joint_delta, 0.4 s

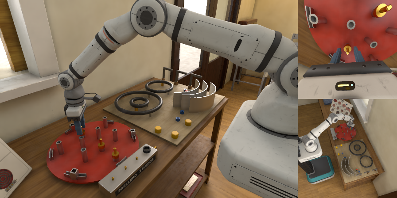R joints -20 68 63 0 49 160, 707 238 62, 0 0 -100, -64 77 0, 40. Torso joints 576. Base. Camera 96 593 535, 52 -72 -46, -81 -59 0

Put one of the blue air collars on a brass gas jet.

R514429593500479485497 B500500500
